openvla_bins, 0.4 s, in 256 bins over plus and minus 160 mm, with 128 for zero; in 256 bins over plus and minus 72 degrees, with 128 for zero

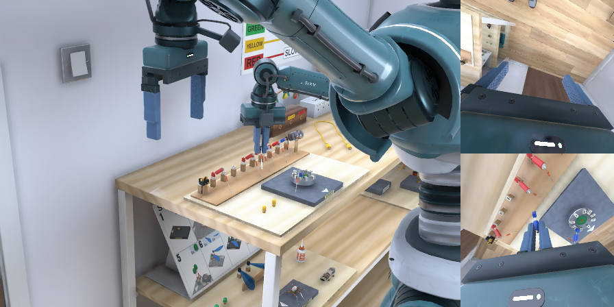R 81 -14 1466, -4 93 37, 97 -4 22, 9. L -85 -52 862, -4 93 37, -48 31 -82, 110. Base. Camera 647, 3 -93 -37

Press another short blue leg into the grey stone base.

161 136 112 126 183 149 0 128 128 128 128 128 128 255 128 128 128
